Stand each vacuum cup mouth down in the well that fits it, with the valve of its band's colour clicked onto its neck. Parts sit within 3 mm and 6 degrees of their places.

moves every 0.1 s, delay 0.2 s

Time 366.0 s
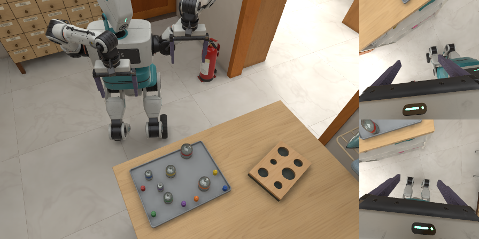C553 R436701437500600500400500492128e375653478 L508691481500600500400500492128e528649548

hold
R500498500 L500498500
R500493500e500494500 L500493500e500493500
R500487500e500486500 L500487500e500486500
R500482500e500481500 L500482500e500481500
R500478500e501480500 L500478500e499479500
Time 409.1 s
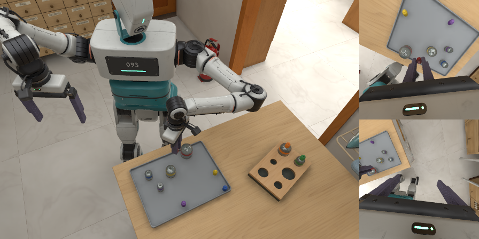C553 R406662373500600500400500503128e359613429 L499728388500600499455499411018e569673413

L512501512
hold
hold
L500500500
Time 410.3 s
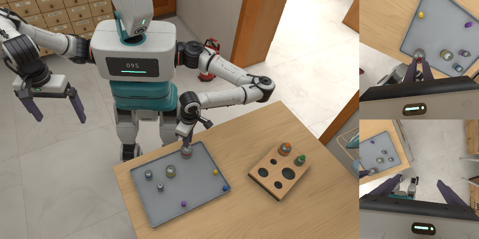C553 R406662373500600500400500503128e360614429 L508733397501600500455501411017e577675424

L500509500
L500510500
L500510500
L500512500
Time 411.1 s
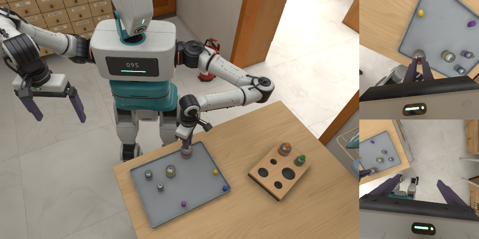C553 R406662374500600500400500503128e360614429 L508737397501600500455500411017e578677424

L500503500
L502492500
L507477499
L515466497
L530472493
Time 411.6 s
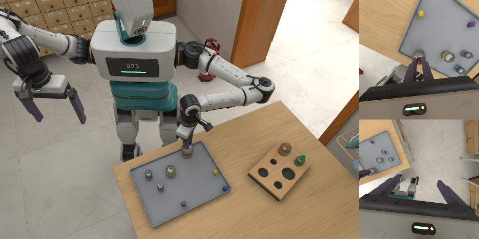C553 R406662373500600500400500503128e360614429 L509735397500600500455501411017e578677424

L544483489
L550492487
L551497487
L551499487
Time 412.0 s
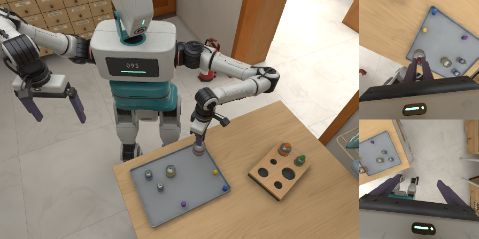C553 R406662373500600500400500503128e360614429 L524724393500600500455500411017e583672434

L551500487
L552500487
L552499487
L551499487
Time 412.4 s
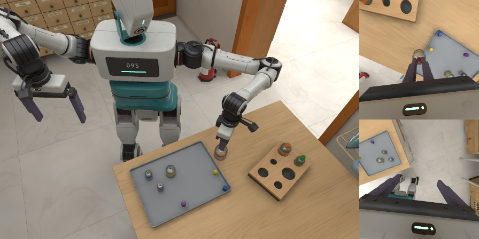C553 R406662373500600500400500503128e360614429 L547724388500600501455500411017e588671447

L551500487
L551500487
L551500487
L552500487
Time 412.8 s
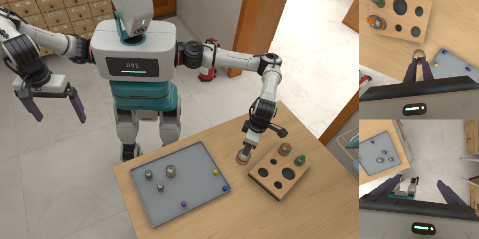C553 R406662373500600500400500503128e360614429 L570723382500600501455500411017e590671453

L551499486e499498492
L551499486e498498487
L550500486e496499483
L547500487e495500479
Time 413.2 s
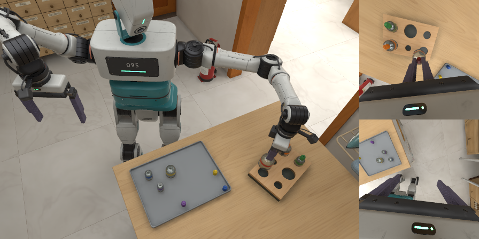C553 R406662373500600500400500503128e359613429 L594723377499600501455500411017e589670451

L542499488e494499477
L531499491e493499481
L519499494e494499486
L509499496e496499493
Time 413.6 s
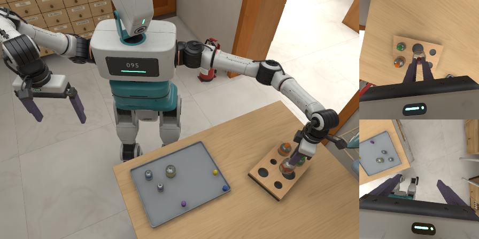C553 R406662373500600500400500503128e359613429 L614723373499600501455500410017e587670442

Le498498498
hold
hold
hold
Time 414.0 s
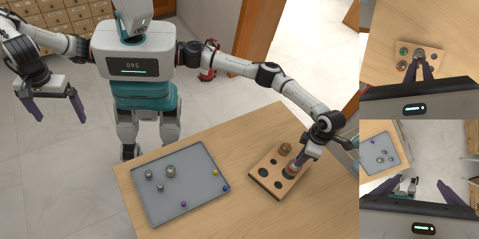C553 R406662373500600500400500503128e360614429 L617723372500600500455501411017e585669438

L499507499
L499513500
L500514500
L500512500
L499510500
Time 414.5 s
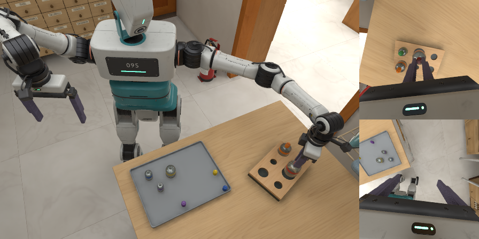C553 R406662373500600500400500503128e360614429 L617726371500600500455501411017e585670438

L500510500
L500510500
L500508500
L500504500
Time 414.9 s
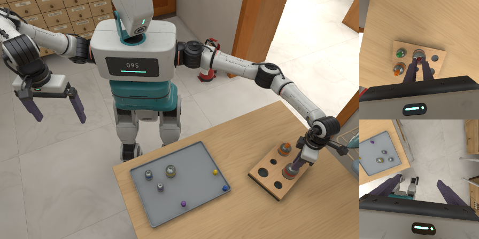C553 R406662373500600500400500503128e360614429 L617731371500600500455500411017e586672439

hold
hold
L500501500500500500517
hold
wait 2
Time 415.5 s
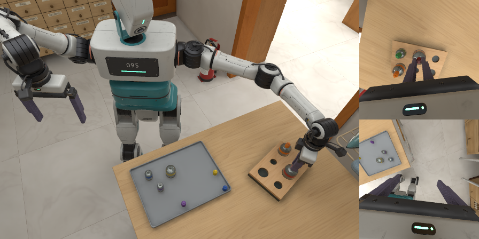C553 R406662373500600500400500503128e360614429 L617733371501600500455500411017e586672439

hold
hold
L500498500
L500490500
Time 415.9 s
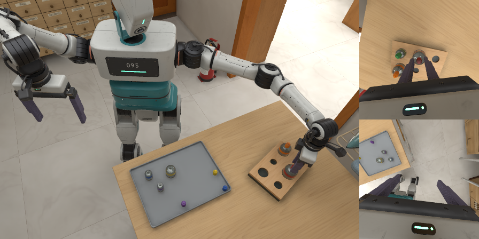C553 R406662373500600500400500503128e359614429 L617734371501600500455500411034e586672439

L498481499
L490476497
L479476494500501500500
L466487491500502500500
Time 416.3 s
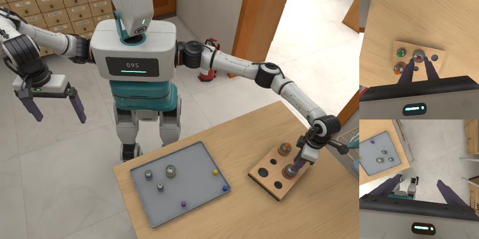C553 R406662373500600500400500503128e360614429 L616728371500600500455500410034e586671439

L455499487500502500500
L449505486500502501500
L447506485500502501500
L448506485501502501500
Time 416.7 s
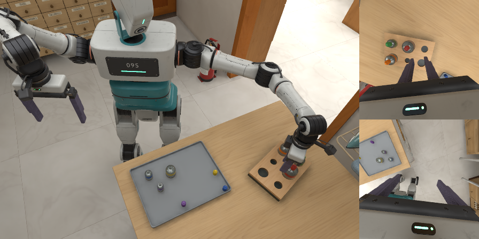C553 R406662373500600500400500503128e360614429 L599723366501600500453500412034e586671439

L448506485500503501500
L448506486500503501500
L448506486500502501500
L448506485500502500500e487501478
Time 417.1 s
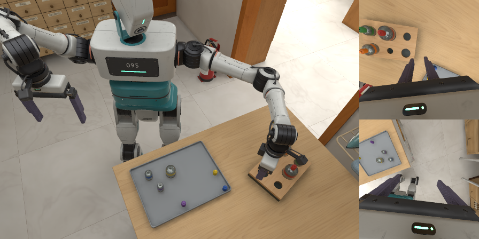C553 R406662373500600500400500503128e360614429 L576726359501600500450500414034e583672434

L448506485500503500500
L448505485500503501500
L448506486500502501500
L448507486500502500500
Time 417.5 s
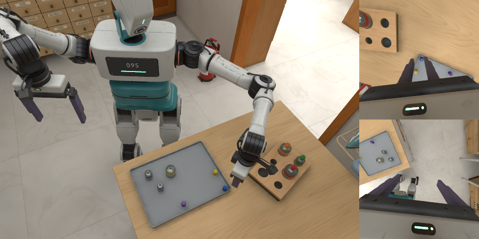C553 R406662373500600500400500503128e360614429 L553729352501600500446501416034e577673424

L448507485500503500500
L449506485
L449506485499502501500
L452505486499503501500
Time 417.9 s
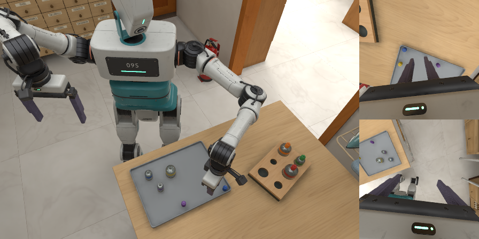C553 R406662373500600500400500503128e360614429 L530732346501600501444501417034e567675412

L457505488
L468503491500501500500
L480502494
L491501497
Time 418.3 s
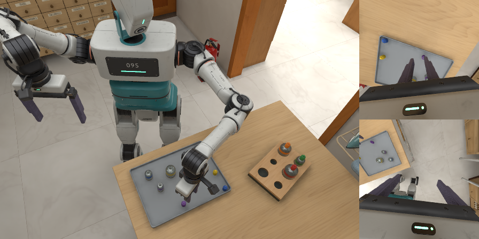C553 R406662373500600500400500503128e360614429 L509734340500600500441501419034e553676401

hold
L500500500
hold
L500501500
